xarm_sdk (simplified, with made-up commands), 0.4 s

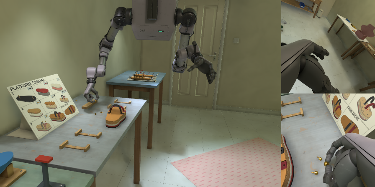R 206 -356 76, 6 59 -80, 77 -54 -34, 0, tips 14 35 108, 21 54 109, 5 44 64, -12 43 57, -28 40 52. L 407 310 352, 84 -29 -45, -22 -95 20, 96, tips 15 12 123, 26 -105 124, 5 -106 125, -16 -106 122, -40 -102 103. Base. Camera 1528 239 526, -95 -20 -26, -21 98 3
right.set_servo_cartesian([206.0, -355.8, 76.1, -156.9, -29.3, 43.3])
right.set_gripper_position(0)
right.move_thumb(13.9, 34.9, 108.1)
right.move_index(21.5, 53.8, 109.2)
right.move_middle(5.0, 44.3, 64.0)
right.move_ring(-11.7, 42.9, 57.2)
right.move_little(-27.7, 40.0, 51.8)
left.set_servo_cartesian([407.3, 309.9, 351.9, 155.7, -60.3, 8.5])
left.set_gripper_position(850)
left.move_thumb(15.0, 12.0, 123.1)
left.move_index(25.9, -105.4, 124.4)
left.move_middle(5.0, -106.2, 125.3)
left.move_ring(-16.1, -106.3, 121.7)
left.move_little(-39.7, -102.0, 103.2)
base.move(0.0, 0.0, 0.0)

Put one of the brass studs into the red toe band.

right.set_servo_cartesian([227.0, -296.3, 75.2, -152.3, -42.4, 51.4])
right.move_thumb(15.4, 39.0, 106.7)
right.move_index(21.5, 49.8, 106.8)
right.move_middle(5.0, 44.6, 63.4)
right.move_ring(-11.6, 43.1, 56.5)
right.move_little(-27.4, 40.0, 51.8)
left.set_servo_cartesian([407.4, 309.9, 352.0, 155.6, -60.3, 8.4])
base.move(0.0, 0.1, 0.0)
